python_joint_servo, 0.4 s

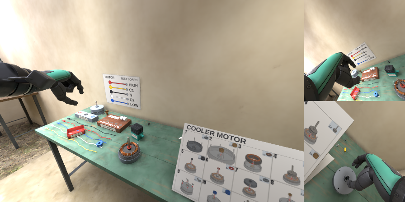R joints 103 129 -99 106 88 -52 -3, 272 -639 965, 1 2 -100, 94 -35 1, 48, tips 15 15 124, 24 78 125, 6 78 125, -10 40 66, -21 39 60. L joints 73 70 -37 128 55 -67 45, 517 216 1240, 56 -10 -82, -81 14 -57, 19, tips 15 -23 124, 15 -71 125, 7 -43 74, -10 -41 66, -21 -39 60. Torso joints 275. Base. Camera 136 -9 1368, 93 -9 -37, -9 -100 1
right.servo_j([1.806, 2.259, -1.724, 1.849, 1.533, -0.905, -0.058])
right.gripper.move(0.048)
right.move_thumb(0.015, 0.015, 0.124)
right.move_index(0.024, 0.078, 0.125)
right.move_middle(0.006, 0.078, 0.125)
right.move_ring(-0.010, 0.040, 0.066)
right.move_little(-0.021, 0.039, 0.060)
left.servo_j([1.274, 1.220, -0.640, 2.231, 0.952, -1.172, 0.778])
left.gripper.move(0.019)
left.move_thumb(0.015, -0.023, 0.124)
left.move_index(0.015, -0.071, 0.125)
left.move_middle(0.007, -0.043, 0.074)
left.move_ring(-0.010, -0.041, 0.066)
left.move_little(-0.021, -0.039, 0.060)
torso.move(0.275)
base.move(0.000, 0.000, 0.000)

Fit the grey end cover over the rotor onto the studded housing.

right.servo_j([1.809, 2.254, -1.767, 1.792, 1.546, -0.862, -0.132])
right.move_middle(0.006, 0.078, 0.126)
right.move_ring(-0.010, 0.040, 0.067)
right.move_little(-0.021, 0.038, 0.059)
left.move_thumb(0.015, -0.024, 0.124)
left.move_index(0.015, -0.070, 0.125)
left.move_middle(0.007, -0.044, 0.074)
left.move_ring(-0.010, -0.041, 0.065)
